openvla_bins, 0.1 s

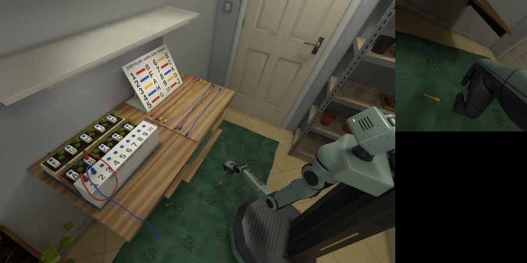R 254 360 1677, -9 69 72, -38 -69 62, 13, tips 22 34 129, 23 79 131, 8 52 89, -13 48 80. Base. Camera 1613, 9 -69 -72

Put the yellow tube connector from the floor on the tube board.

127 133 133 128 128 128 28 128 128 128 128 128 128 128 128 128 128 128 128 128 128 128
